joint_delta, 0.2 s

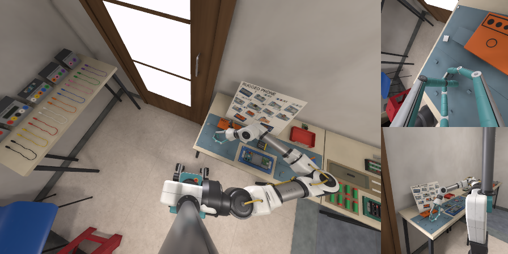R joints 94 75 -104 122 -75 48 -41, 432 -126 25, 11 57 -81, -18 -79 -58, 30, tips 0 33 176, 14 7 201, -13 7 201. Torso joints 271. Base. Camera 124 -1 946, 36 6 -93, 15 -99 -1

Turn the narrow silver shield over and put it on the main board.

R440547501494592421358485t500500499i496499499m505499499 B500500500
